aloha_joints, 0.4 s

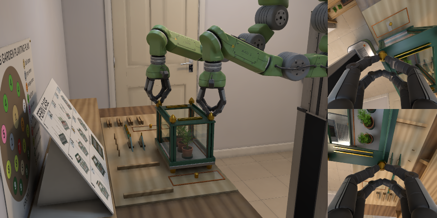R joints -15 46 26 37 121 140 129, 661 -69 228, 2 -8 -100, 98 18 0, 9, tips 18 -13 146, 18 13 146, -18 5 143, -18 -5 143. L joints -4 -9 87 37 74 -159 -131, 510 152 228, -4 -7 -100, 90 -43 0, 9, tips 18 12 145, 18 -13 147, -18 -5 142, -18 5 142. Torso joints 843. Base. Camera 942 1194 550, -23 -93 -27, -97 24 -1
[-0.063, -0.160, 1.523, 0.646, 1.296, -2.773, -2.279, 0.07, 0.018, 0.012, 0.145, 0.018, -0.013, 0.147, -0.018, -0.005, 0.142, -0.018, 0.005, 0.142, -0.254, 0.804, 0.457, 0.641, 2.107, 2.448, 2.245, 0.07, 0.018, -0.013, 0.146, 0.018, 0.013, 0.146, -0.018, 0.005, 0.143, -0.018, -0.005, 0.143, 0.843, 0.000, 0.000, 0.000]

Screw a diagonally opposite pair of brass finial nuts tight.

[-0.060, -0.156, 1.509, 0.655, 1.382, -2.873, -2.588, 0.00, 0.018, -0.010, 0.134, 0.017, 0.020, 0.127, -0.018, 0.017, 0.129, -0.018, -0.017, 0.129, -0.253, 0.837, 0.400, 0.657, 2.057, 2.523, 2.591, 0.00, 0.019, 0.007, 0.136, 0.018, -0.017, 0.129, -0.018, -0.015, 0.131, -0.018, 0.015, 0.131, 0.842, 0.000, 0.000, 0.000]
